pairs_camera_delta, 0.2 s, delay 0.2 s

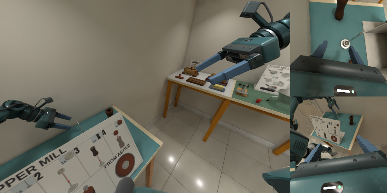R 183 -72 289, -79 45 42, 17 -50 85, 110. L -433 148 545, 54 46 70, 53 47 -71, 69. Base. Camera 579, 0 -83 -56

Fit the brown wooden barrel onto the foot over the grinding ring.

R: position x=+0 y=+0 z=+0 | L: position x=+9 y=-65 z=+12 rotation rx=-2.6 ry=-6.9 rz=-0.3 grip=+10 | base forward=+0 left=+0 turn_left=+0.0
